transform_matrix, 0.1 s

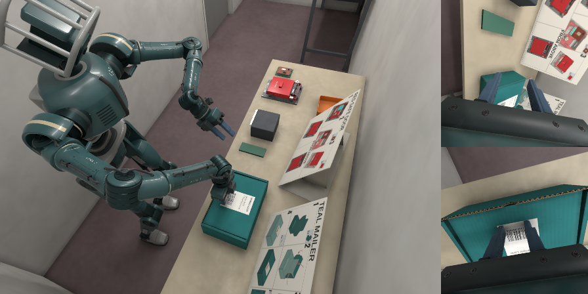R 545 -169 901, 3 -1 -100, 20 98 0, 36. L 517 59 989, 69 -15 -71, 69 -14 71, 50. Base. Camera 670 -606 1833, -16 57 -80, 98 18 -6
right matrix: -0.980 0.196 0.035 0.545 0.196 0.981 -0.012 -0.169 -0.036 -0.005 -0.999 0.901; gripper: 0.036
left matrix: 0.206 0.692 0.692 0.517 0.978 -0.143 -0.149 0.059 -0.005 0.708 -0.707 0.989; gripper: 0.050
base: 0.000 0.000 0.000

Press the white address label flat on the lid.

right matrix: -0.979 0.196 0.053 0.537 0.195 0.981 -0.018 -0.185 -0.056 -0.007 -0.998 0.930; gripper: 0.060
